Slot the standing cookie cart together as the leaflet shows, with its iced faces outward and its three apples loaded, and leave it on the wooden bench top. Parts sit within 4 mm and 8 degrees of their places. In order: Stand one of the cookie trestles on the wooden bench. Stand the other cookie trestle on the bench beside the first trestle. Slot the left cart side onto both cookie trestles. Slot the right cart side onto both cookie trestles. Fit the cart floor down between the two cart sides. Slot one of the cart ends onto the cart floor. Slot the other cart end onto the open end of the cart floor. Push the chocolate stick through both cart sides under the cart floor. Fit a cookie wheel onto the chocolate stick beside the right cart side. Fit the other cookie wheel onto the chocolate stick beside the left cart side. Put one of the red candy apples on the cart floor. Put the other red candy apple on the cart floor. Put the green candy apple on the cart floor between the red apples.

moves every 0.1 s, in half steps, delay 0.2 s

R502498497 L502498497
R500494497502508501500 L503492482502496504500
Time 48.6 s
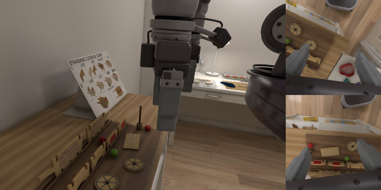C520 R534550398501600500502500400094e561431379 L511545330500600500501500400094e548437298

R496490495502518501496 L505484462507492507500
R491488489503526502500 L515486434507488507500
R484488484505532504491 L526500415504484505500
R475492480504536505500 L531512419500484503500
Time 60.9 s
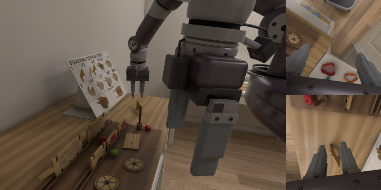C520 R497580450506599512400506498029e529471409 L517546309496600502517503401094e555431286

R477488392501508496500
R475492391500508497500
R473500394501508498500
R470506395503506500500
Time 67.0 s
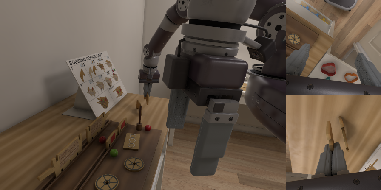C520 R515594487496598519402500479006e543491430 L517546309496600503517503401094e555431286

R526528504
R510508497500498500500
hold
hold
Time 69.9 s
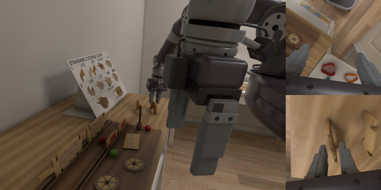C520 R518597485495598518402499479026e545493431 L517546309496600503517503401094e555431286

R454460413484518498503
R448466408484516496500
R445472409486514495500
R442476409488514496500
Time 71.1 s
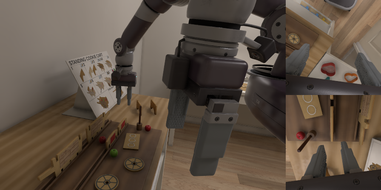C520 R481585434504600500400504508032e520479405 L517546309496600503517503401094e555431286

R422510434501518506500
R432512444499518504500
R445510456498516506500
R470506476
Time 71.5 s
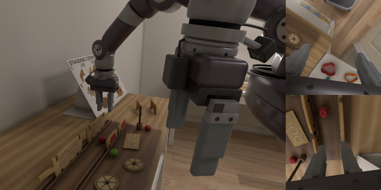C520 R464587420502600500402502520032e513486397 L517546309496600503517503401094e555431286

R491500491500502503500
hold
hold
R504518498500500500494
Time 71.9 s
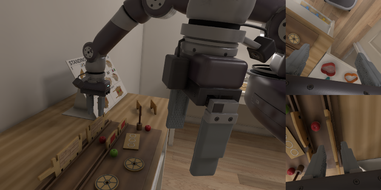C520 R460588417500600500403500524032e511489395 L517546309496600503517503401094e555431286

R505536496
R502538497500500500494
R502530497
R502524497500500500496
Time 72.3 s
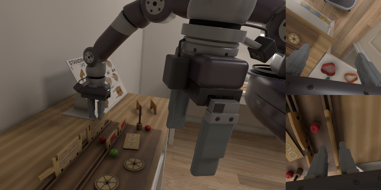C520 R461594417501600500403501524020e510494395 L517546309496600503517503401094e555431286

R504522498
R501512498
hold
R501498498
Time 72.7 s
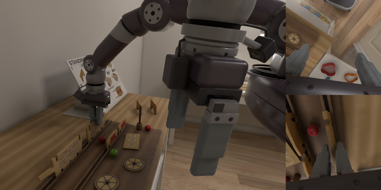C520 R461599417501600500403501524016e510498395 L517546309496600503517503401094e555431286

R504498498502500501494
hold
R501496498500500500497
hold
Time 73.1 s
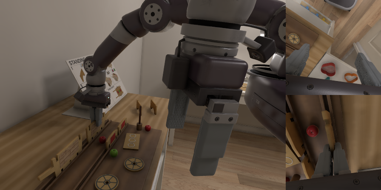C520 R461599417501600500403500524007e510498395 L517546309496600503517503401094e555431286

R501496498500500500497
hold
R504498498
R504498498499500502504
hold
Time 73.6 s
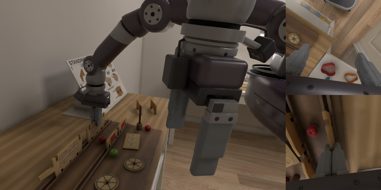C520 R461599417501600500403501524005e510498395 L517546309496600503517503401094e555431286

hold
hold
hold
R501480498
R501460498
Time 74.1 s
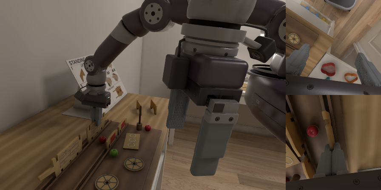C520 R461599417500600500403500524005e510498395 L517546309496600503517503401094e555431286

R501442498
R504436498
R504440498
R502452497
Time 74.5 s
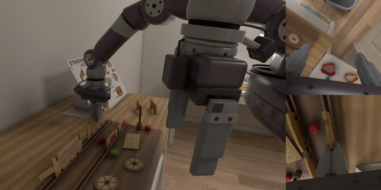C520 R461591417500600500403500524005e511489395 L517546309496600503517503401094e555431286

R502472497
hold
hold
hold
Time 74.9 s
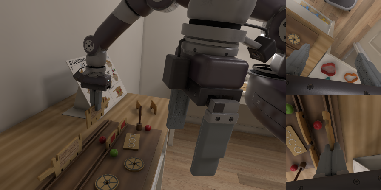C520 R461583417500600499403500524005e512484395 L517546309496600503517503401094e555431286

B500498499
B501493498
B502485496
B503477493
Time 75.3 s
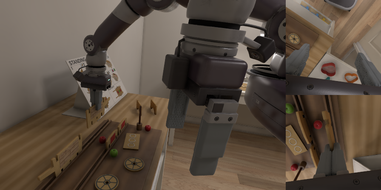C520 R461583418500600500403500524005e512484396 L517546309496600503516504401094e555431287

B504470490
B505463488
B505456486
B506450484
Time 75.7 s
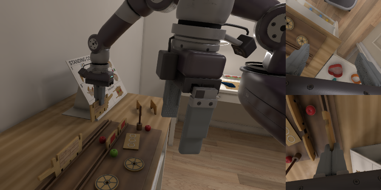C520 R462583434500600500404500527005e513484411 L515546324496600503514504401094e552431301

B506446483
B507441481
R502498501 B507438480
B508436480
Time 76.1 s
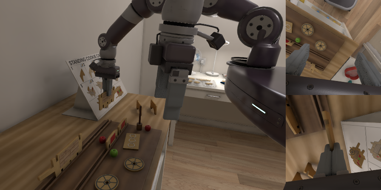C520 R466583464500600500405500532005e515484438 L513546352496600503508503400094e549431326

B508434479
B507434479
B507435479
B508435479
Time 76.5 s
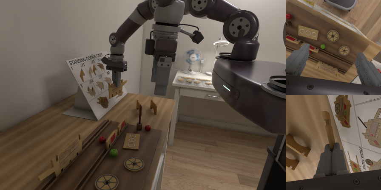C520 R472583501500600499407500538005e519484471 L512546386496600503502503400094e546431358

B508438480
B507442482
B506446483
B506451485
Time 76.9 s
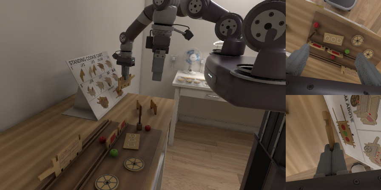C520 R481583539500600499410500544005e525484503 L513546422496600503496503400094e545431388

B505457486
B504464488
B504471491
B503478493
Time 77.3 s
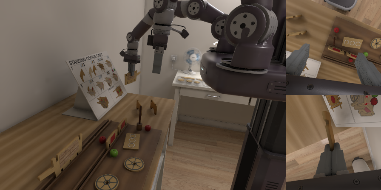C520 R487583559500600499412500547005e531484525 L515546441496600503492503400094e546431409

B502485495
B501493498
hold
hold
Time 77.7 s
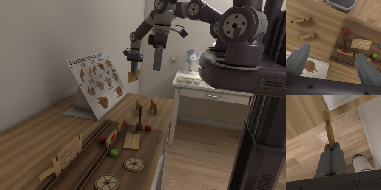C520 R489583568500600499412500548005e533484532 L516546449496600503490503401094e546431416

hold
hold
hold
R503488490500488500500 L500500507504508505500
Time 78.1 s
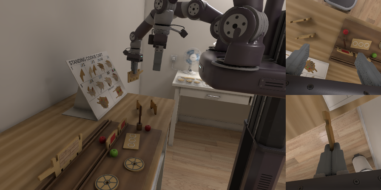C520 R489583567500600499412500548005e533484532 L516546448497600504491503401094e546431416

R505476476502476501500 L497504515507518510500
R507470466502468501500 L494506518511524513500
R508468461502464501500 L495506521511528515496
R509472460502464501500 L495508524511528515500
